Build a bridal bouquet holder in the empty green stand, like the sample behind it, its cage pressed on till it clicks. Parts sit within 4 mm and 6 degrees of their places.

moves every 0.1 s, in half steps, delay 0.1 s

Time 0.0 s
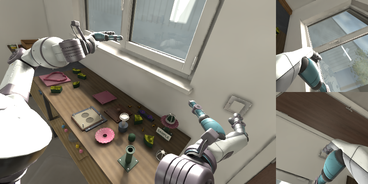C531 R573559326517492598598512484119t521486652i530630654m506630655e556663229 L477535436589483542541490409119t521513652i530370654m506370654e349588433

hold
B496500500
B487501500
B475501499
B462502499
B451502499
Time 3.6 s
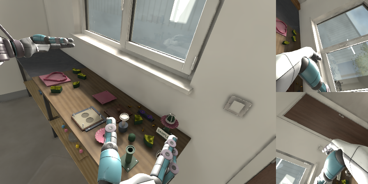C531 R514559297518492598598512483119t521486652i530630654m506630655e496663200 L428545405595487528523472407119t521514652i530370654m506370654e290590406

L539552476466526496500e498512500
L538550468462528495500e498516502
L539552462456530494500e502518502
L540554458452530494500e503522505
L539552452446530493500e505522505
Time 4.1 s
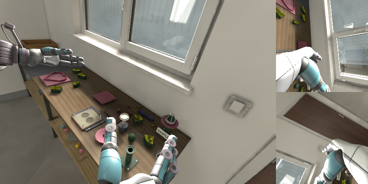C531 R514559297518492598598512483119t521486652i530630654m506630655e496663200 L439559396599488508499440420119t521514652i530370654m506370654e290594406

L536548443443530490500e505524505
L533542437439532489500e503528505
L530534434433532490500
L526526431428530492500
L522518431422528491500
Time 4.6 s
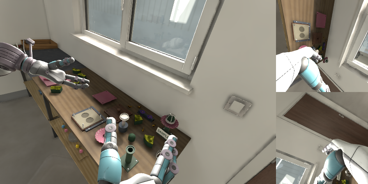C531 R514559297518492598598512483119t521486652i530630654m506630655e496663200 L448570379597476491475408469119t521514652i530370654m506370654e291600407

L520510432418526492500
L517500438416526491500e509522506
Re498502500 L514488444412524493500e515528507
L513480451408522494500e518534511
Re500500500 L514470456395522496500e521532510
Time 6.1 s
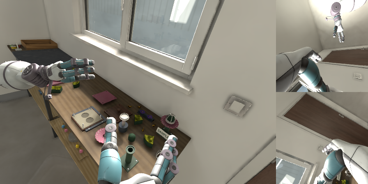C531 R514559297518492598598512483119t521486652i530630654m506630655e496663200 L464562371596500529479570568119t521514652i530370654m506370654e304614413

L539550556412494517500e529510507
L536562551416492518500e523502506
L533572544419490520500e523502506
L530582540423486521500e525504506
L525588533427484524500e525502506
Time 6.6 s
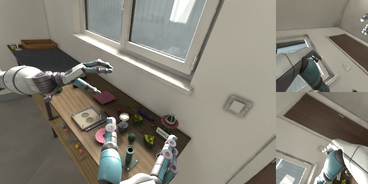C531 R514559297518492598598512483119t521486652i530630654m506630655e496663200 L474580384591537520463593497119t521514652i530370654m506370654e311617415

L520592526433484525500e528502505
L513592519439482526500e523500506
L508594514443482527500e524496504
L501590506447482525500e522500504
L496586501453482526500e522500504
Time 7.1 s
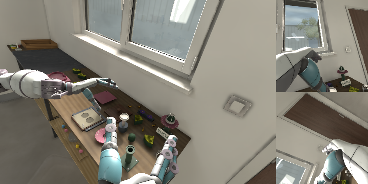C531 R514559297518492598598512483119t521486652i530630654m506630655e496663200 L478606389577563502450563441119t521514652i530370654m506370654e317617416

L492582497459482527500e524498504
L489576494463482526500e520494503
L485570491467482525500e520494503
L483562491472484523500e518494503
L485554491476486520500e516496503
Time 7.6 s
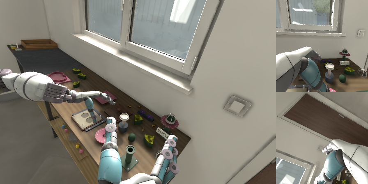C531 R514559297518492598598512483119t521486652i530630654m506630655e496663200 L474627387562577487451525416119t521514652i530370654m506370654e322616417

L485546491480488519500e514496502
L483538491485490518500e512496502
L485532493487492514500e508498501
L489524494490494510500e506498501
L493518495492496509500
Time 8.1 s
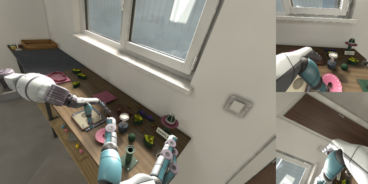C531 R514559297518492598598512483119t521486652i530630654m506630655e496663200 L469639385552583480458504409119t521514652i530370654m506370654e325615417

L494510497495496505500
L498504500497498504500
hold
hold
L500500500
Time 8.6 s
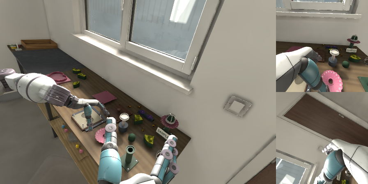C531 R514559297518492598598512483119t521486652i530630654m506630655e496663200 L468641384549584478460500408119t521514652i530370654m506370654e326615417

Li499500500m500502500
Li497500500m500524498
Li494500500m500553482
Li493500499m502565454
Lm503546450
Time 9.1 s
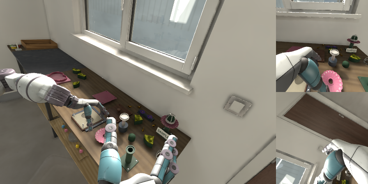C531 R514559297518492598598512483119t521486652i530630654m506630655e496663200 L468641384549584478460500408101t521514652i525371653m506414643e326615417

Lm502519466
hold
Lm500502492
Lt500498500i500498499m500500494
L507516495500504500500t500499500
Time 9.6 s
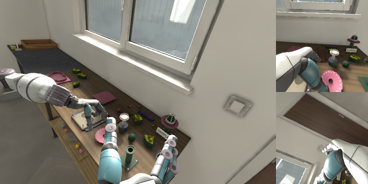C531 R514559297518492598598512483119t521486652i530630654m506630655e496663200 L468641384549584478460500408083t521514652i522374654m508446596e326615417

L520538487500512500500i500497499
L527554482500516500500
L530558481500516500500
L527554482500512500500
L525548484e524514500
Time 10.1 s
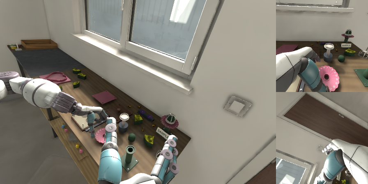C531 R514559297518492598598512483119t521486652i530630654m506630655e496663200 L474652380546584473450500414082t522513652i522375654m508445593e329619417

L521540485
L516530489
L511520494
hold
hold
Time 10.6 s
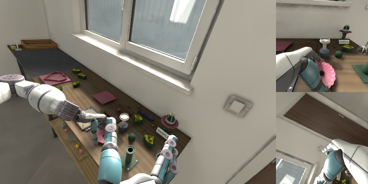C531 R514559297518492598598512483119t521486652i530630654m506630655e496663200 L479661377546584472448500414082t522513652i522375654m508445593e334623417

hold
hold
hold
hold
hold
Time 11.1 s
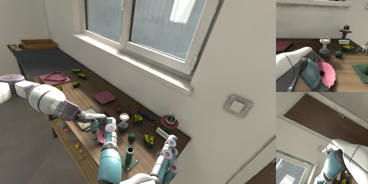C531 R514559297518492598598512483119t521486652i530630654m506630655e496663200 L479660377546584472449500414082t522513652i522375654m508445593e334623417

hold
hold
hold
hold
hold
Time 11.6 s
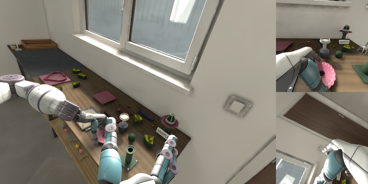C531 R514559297518492598598512483119t521486652i530630654m506630655e496663200 L479660377546584472449500414082t522513652i522375654m508445593e334623417

hold
hold
hold
hold
Lt500493501i500503500
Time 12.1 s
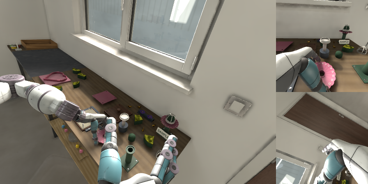C531 R514559297518492598598512483119t521486652i530630654m506630655e496663200 L479660377546584472449500414082t522513652i522375654m508445593e334623417

Lt500490501i500505500
Lt500491501i500504500
Lt499495502i499500500m500500499
Lt499493502i499502500m500501496
hold
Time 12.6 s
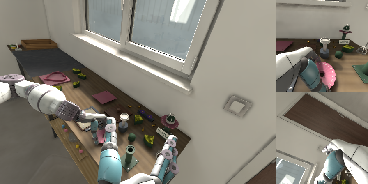C531 R514559297518492598598512483119t521486652i530630654m506630655e496663200 L479660377546584472449500414076t521508653i522379655m508445593e334623417

Lt500494501m500500496
Lt500496501m500500496
hold
Li501505502m501500496
hold
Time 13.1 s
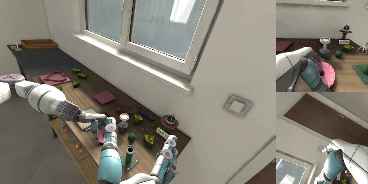C531 R514559297518492598598512483119t521486652i530630654m506630655e496663200 L479660377546584472449500414074t521506653i521378655m508446586e334623417

L498496498
L495486491500498500500
L491472482
L486454473500496500500
L488440463500492500500
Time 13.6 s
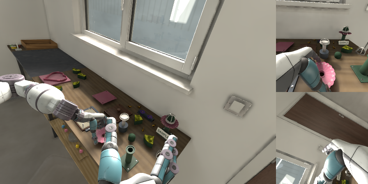C531 R514559297518492598598512483119t521486652i530630654m506630655e496663200 L477656375547584473450500414074t521507653i522378655m509446584e334622418

L502430454502492500500e548482504
L521426449502492500500e575480503
L541430450500490500500
L553440454500490502500
L554452461500494502500
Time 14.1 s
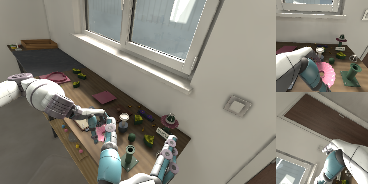C531 R514559297518492598598512483119t521486652i530630654m506630655e496663200 L482638363549584477457500410074t521507653i522378655m509446584e349619418

L546460469500494500500
L534468478
L523476484e540486491
L512488492500498500500e521488496
hold
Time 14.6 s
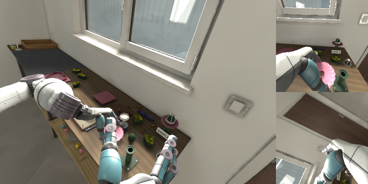C531 R514559297518492598598512483119t521486652i530630654m506630655e496663200 L492629356550584479461500408074t521507653i522378655m509446584e369616415

L500502500
hold
hold
L522502488
L547504474
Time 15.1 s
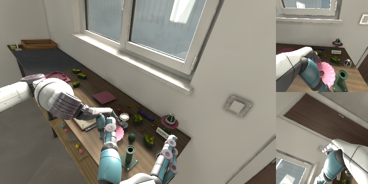C531 R514559297518492598598512483119t521486652i530630654m506630655e496663200 L492629356550584479462500408074t521507653i522378655m509446584e370615415

L565506465
L570506461e574500474
L568504461500502498500e572496470
L561504464e564500473
L549510474
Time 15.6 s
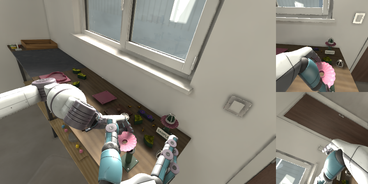C531 R514559297518492598598512483119t521486652i530630654m506630655e496663200 L509630346549584479461500408074t521507653i522378655m509446584e388616409

L536512482
L518514491t501496501i499504501m500499499
L505516497500500500500
L498516500
L498516500
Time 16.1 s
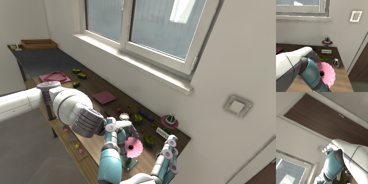C531 R514559297518492598598512483119t521486652i530630654m506630655e496663200 L516634343549584479460500408075t522507653i521378655m509445583e396618405

hold
hold
L500500500
hold
Lt499497501i500503501
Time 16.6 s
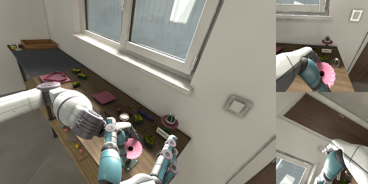C531 R514559297518492598598512483119t521486652i530630654m506630655e496663200 L516636343550584479460500408075t522507653i521378655m509445583e395619405

Lt500499500i500501500
Lt500499500i500499500
Lt500499500
Lt500500501i500498499
Lt500501500i500498499
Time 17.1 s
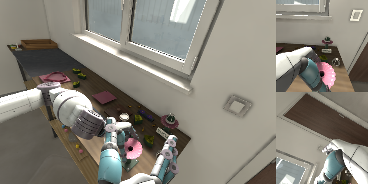C531 R514559297518492598598512483119t521486652i530630654m506630655e496663200 L516636343550584479460500408077t522509653i521378655m509445583e395619405

Lt500502500i500495499
Lt500502499i500493498
Li500493498
Li500496499m500501503
Lm500501506
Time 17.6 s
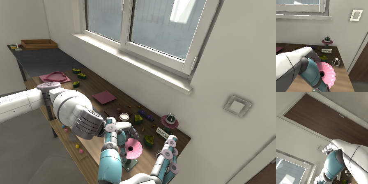C531 R514559297518492598598512483119t521486652i530630654m506630655e496663200 L516636343550584479460500408083t522512652i521373654m509445583e395619405

Lm499500507
Li500499500m499500506
hold
Lm500500502
hold
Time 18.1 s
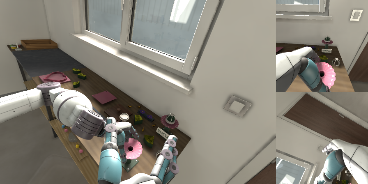C531 R514559297518492598598512483119t521486652i530630654m506630655e496663200 L516636343550584479460500408082t522512652i521373654m508446592e395619405

Lm500500501
hold
hold
hold
hold
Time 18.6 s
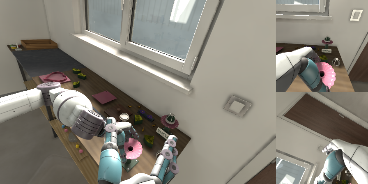C531 R514559297518492598598512483119t521486652i530630654m506630655e496663200 L516636343550584479460500408082t522512652i521374654m508446593e395619405

hold
L491484505500498500500t499495501i500501500
L480466511500496500500t500491501i500505501e488478508
L466452522500492500500t500488501i500507500e477470514
L457446535500490500500t500489500i500506499e466472518
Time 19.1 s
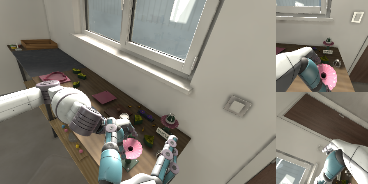C531 R514559297518492598598512483119t521486652i530630654m506630655e496663200 L513631345550584480462500407071t522505653i522381656m508446593e394617406

L456454557500490500500t500489500i500507499e451480522
L456470576500490500500t500490500i500508499e436488527
L458484588500488500500t500494500i500509500e428492528
L460490592500488500500t500495500i500510500e426498526
L462492591500488500500t500496500i500505500e429500522
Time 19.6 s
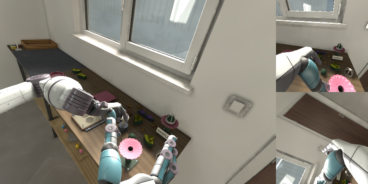C531 R514559297518492598598512483119t521486652i530630654m506630655e496663200 L501622363553584485472500404050t522490653i522393655m508446593e380612412

L462496591500490500500t500496500i500504500e428500520
L464494589500490498500t500498500e430500516
L463496587500490498500t500496500i500505500m500500497e433498513
L466496577500490500500t499500500i499500500m500499500e441496510
L472496566500492500500t499500500i500499500m500500501e454496506
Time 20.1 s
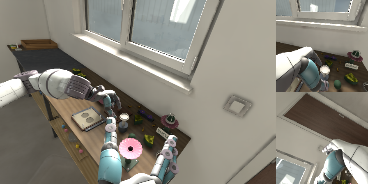C531 R514559297518492598598512483119t521486652i530630654m506630655e496663200 L491621388555583490481500402041t522485653i522401655m508446591e361612417

L479498551500494500500
L486498536500494500500
L493498519
hold
hold
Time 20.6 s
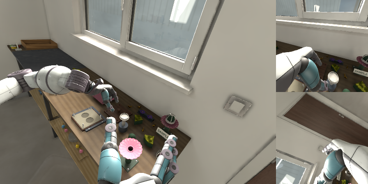C531 R514559297518492598598512483119t521486652i530630654m506630655e496663200 L487620398555583492486500401043t521486653i522399655m508446593e352612418

hold
L500500500
L504504501
L523518498
L541534495
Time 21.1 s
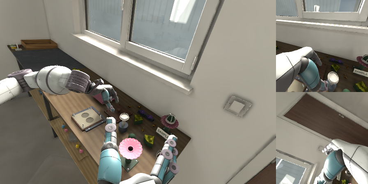C531 R514559297518492598598512483119t521486652i530630654m506630655e496663200 L488620398555583492486500401043t521486653i522399655m508446593e352612418

L550544494
L548546494e536514494
L539544495
L531538495
L523536498
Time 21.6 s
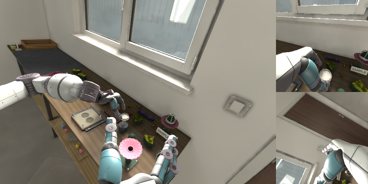C531 R514559297518492598598512483119t521486652i530630654m506630655e496663200 L500632396555583492486500401043t521486653i522399655m508446593e362616416

L519528497
L511514498
hold
hold
hold
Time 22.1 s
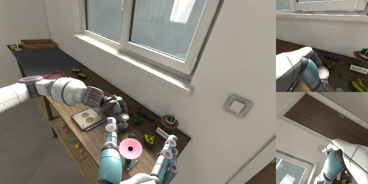C531 R514559297518492598598512483119t521486652i530630654m506630655e496663200 L503637396555583492486500401043t521486653i522399655m508446593e365619416

Lt501498500i500502500
Lt501495500i500505500
Lt500495500
Lt500496500i500505500
Lt500496500i500505500
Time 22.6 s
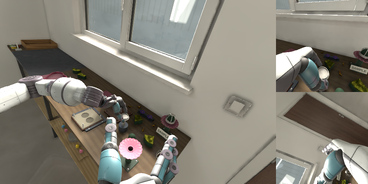C531 R514559297518492598598512483119t521486652i530630654m506630655e496663200 L503636396555583492486500401036t522481653i522403655m508446593e365619416

Li500505500
Lt500496500i500505500
Lt500496500i500505500
Lt500499500i500502500
Lt501494499i501506499m500500497
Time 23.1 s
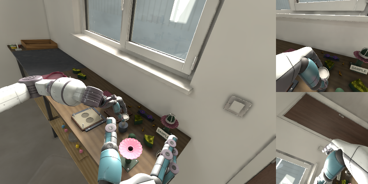C531 R514559297518492598598512483119t521486652i530630654m506630655e496663200 L503636396555583492486500401030t521478653i522408655m508446593e365619416

Lt501490498i502511498m500501496
Lt500489498i501511498m500500496
Lt500488498i501512498m500500496
Lm500500496
Lm500500496
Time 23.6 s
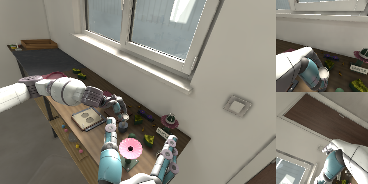C531 R514559297518492598598512483119t521486652i530630654m506630655e496663200 L503636396555583492486500401028t521476653i522410654m508446587e365619416

Lm500500496
hold
L500498500m500500496
L500486500
L500468500
